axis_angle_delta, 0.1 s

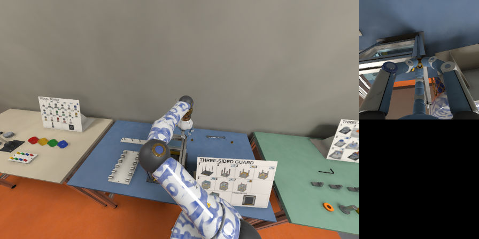R 526 212 257, 0 -1 -100, -62 -78 0, 8, tips 0 -11 146, 12 7 146, -10 7 146. Base. Camera 22 164 853, 73 12 -67, 16 -99 0

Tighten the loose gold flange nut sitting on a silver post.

position: 0.1 0.0 0.1; rotation: 0.00 0.00 -1.00 28.3; gripper: 0.0; thumb: 0.0 0.3 -0.1; index: -0.5 -0.2 -0.3; middle: 0.4 -0.3 -0.2
base: 0.0 0.0 0.0
